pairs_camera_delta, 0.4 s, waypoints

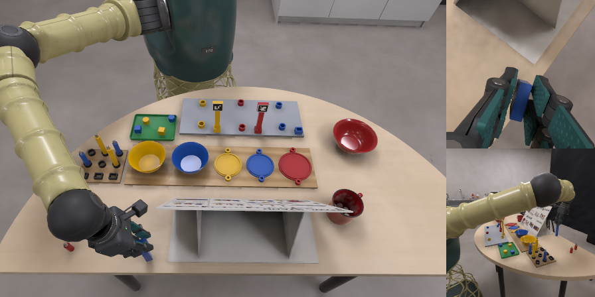R -200 227 678, 21 49 85, 35 77 -53, 19. Camera 827, 4 -58 -81

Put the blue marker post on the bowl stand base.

position x=+0 y=-4 z=-6 rotation rx=+0.0 ry=-0.1 rz=+0.0 grip=-19
